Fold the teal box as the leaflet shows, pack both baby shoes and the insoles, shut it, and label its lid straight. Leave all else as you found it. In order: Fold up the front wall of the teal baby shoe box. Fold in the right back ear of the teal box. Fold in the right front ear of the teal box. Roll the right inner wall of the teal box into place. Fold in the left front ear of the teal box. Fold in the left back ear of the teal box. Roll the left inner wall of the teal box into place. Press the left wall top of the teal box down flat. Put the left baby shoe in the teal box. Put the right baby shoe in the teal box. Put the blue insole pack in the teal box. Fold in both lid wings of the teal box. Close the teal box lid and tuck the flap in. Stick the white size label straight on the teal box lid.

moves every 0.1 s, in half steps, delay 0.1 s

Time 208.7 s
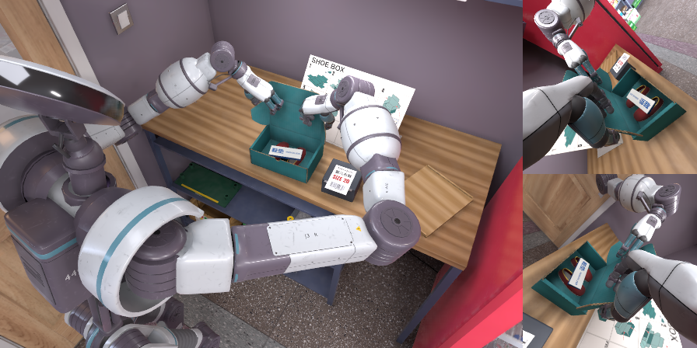C550 R537724492512594533411496545040t521524654i530584655m506585655e558681355 L493724516522594527415504552039t520475654i530416654m506416654e362720496

R499504494500510500500i500493498 L497504495501488502500i500507498
R496502493500510500500t501515497i500494499m500496499 L497504495500490500500t501485496i500506498m500505499
R496502493499510498500m500497500 L496504493500490500500t501490498i500503500
R497502495499510498500t500509499i500497500m500497500 L495502496501490502500i500503500m500504500
Rt500508498i500497500m500496500 L498502497t501493499i500503500m500503500
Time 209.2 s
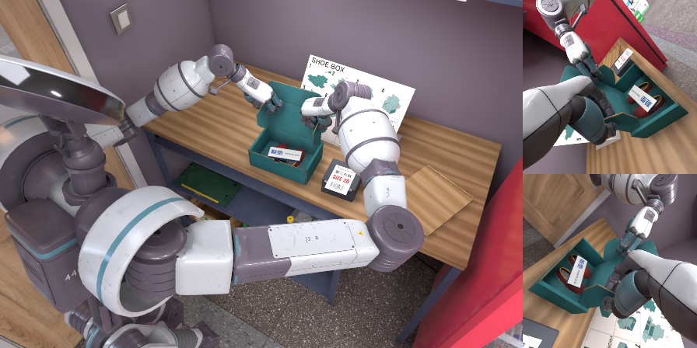C550 R537725490516594531415496553014t522542651i530574652m506580653e559680351 L492725515518594529410504544014t522457650i530426652m506420652e361721495

R499502498500502500500t501508498i500496500m500496500 Lt501493498m500503500
Rt501508498i500496500m500496500 Lt501492498i500503499m500504500
Rt501508498i500496499m500496499 Lt501492498i500503500
Rt501508498i500497499 Lm500503500
Rt501508498i500497499m500497499 L500500500t501493499i500503500
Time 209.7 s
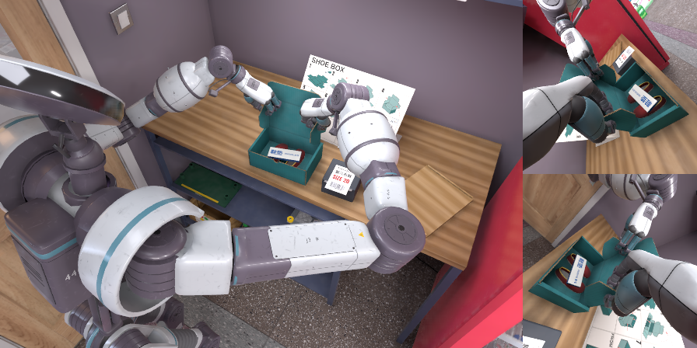C550 R537725489517594531417497556004t522547650i530569652m506574653e559680350 L492725515517594530409503541005t522453650i530430651m506425653e361721495

Rm500498500 Lt501493499m500503500
R499500503500502500500t501508498i500497500 L502500499500498500500t501493498i500503499
R498500504501508502500m500498501 L503502498498492497500t501492498i500504499m500503500
R494500506503516505500t501508498i500496499m500498500 L508502498497484495500m500503500
R491502505504522507500t501509498i500495499m500497500 L510502497496478493500t501492497i500504499
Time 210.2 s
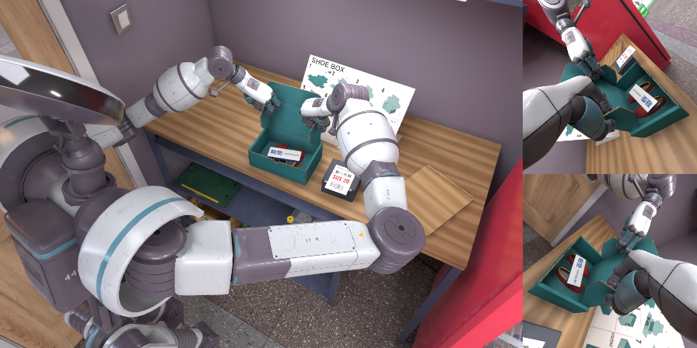C550 R537725490517594530419496558001t522548651i530568652m506571652e559680350 L492725515517594530408504539001t522451650i530431652m506428653e360722494

R492502507504522507500t502511497 L511500496498478492500t502491498i500505499
R494500506503514505500i500495498e502496492 L508502498499486494500t502490497m500501500
Rt504513496i500494498m500499500 Lt503489497i500506499
Rt505513496 Lt504488496i500506498m500501500
hold
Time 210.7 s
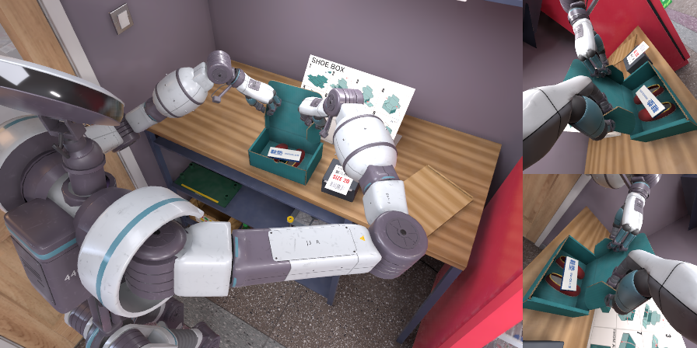C550 R535725491517594531428491568000t519548651i530567652m506568652e559680347 L493725514517594531404509525000t520451651i530432653m507431653e360725492

Ri499493498 Li500506498
Le509506495
Le521526481
Rt506514495i500493497m500499500 L504502500t505487496i499507498e536542467
Le545550458
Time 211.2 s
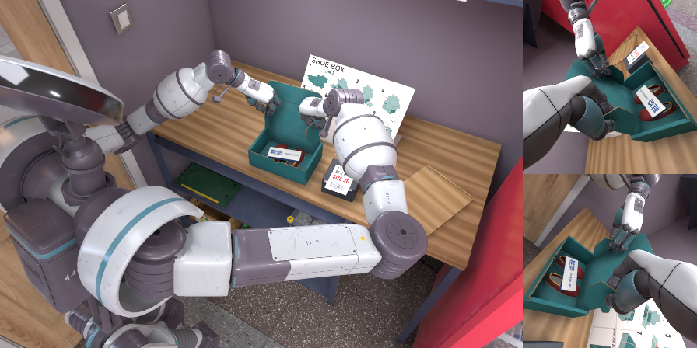C550 R535725491517594531428491569000t520548651i529567653m506567652e559680347 L493725514517594531404510525000t520451651i530433653m507432653e361727491

Le548548455
Le546542459
L502502499
hold
hold
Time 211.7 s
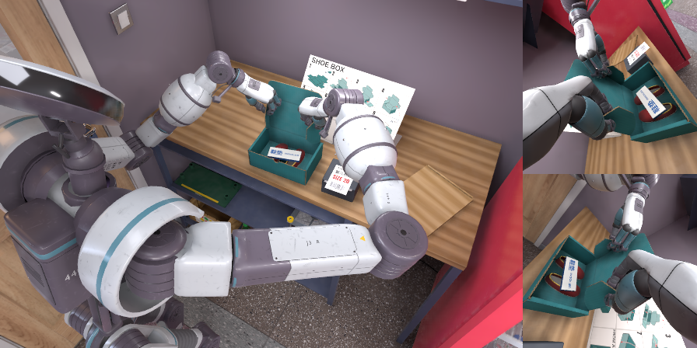C550 R535725491517594531428490568000t520548651i530567653m506567652e559680347 L493725514517594530404510525000t520451651i529433653m507432653e370737481

R493510488510498494500m499500501 L496510486511500496500t506485495i500508497m499501500
R487516473521498488500 L491516473522500490500e465536467
R481524460528498484500 L485522462529500485500
R482528462528500484500 L486526464529502485500
R482530466527502487500t506515495i500492497 L489530469527502487500
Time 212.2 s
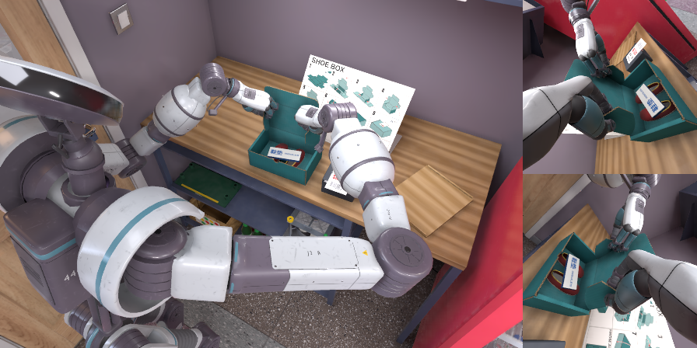C550 R533727486524587544426487566000t520548651i530567653m506568653e560682338 L491727510524587544405514527000t520452652i529433653m506433653e364742477

R483532471527502487500 L489532474525502488500m500499501
R483536471526502485500 L489536474525502488500
R484540472526502485500 L490540476525504488500
R486544476524502486500 L491542477527504487500
R486544480524500486500 L493544481528504488500
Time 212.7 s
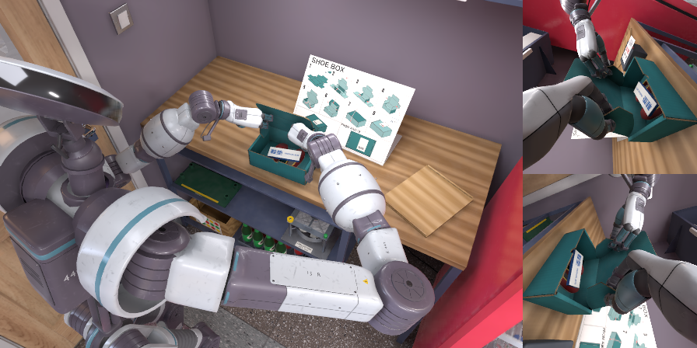C550 R529733479536570562426481564000t520549651i530567653m506567653e558689322 L487732504536570561407519533000t520452652i529433653m506433653e350751466

R491546480524498481500 L493546483527506491500
R493548481520494474500 L490548487530510496500
R499550482516492468500t507514496 L489550493536514502500
R501546486512490465500t505510497i499493498 L488546495536516506500t505489496i500506497
R501534490506492475500t501503499i500498499 L490534499525512506500t501496499i500502499
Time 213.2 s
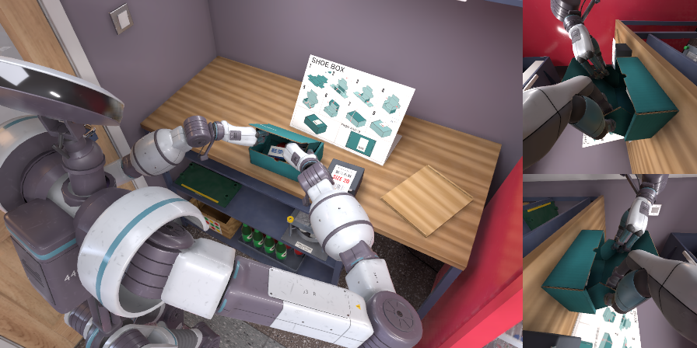C550 R528742474545550574420486558000t522549652i530568653m505568654e552701311 L485741501545549574412514545000t522451652i529432654m506432654e335755457

R502516496502496487500t498499500i500500499 Lt499501500i500501500
Rm500501500 Lt499502500i499500500m500500499
Rt499499500i500501500 Li500499500
Rm500502500 Lt500501500m500499500
Rt501498500i500504501m500503500 Lt500502500i500496500m500497500
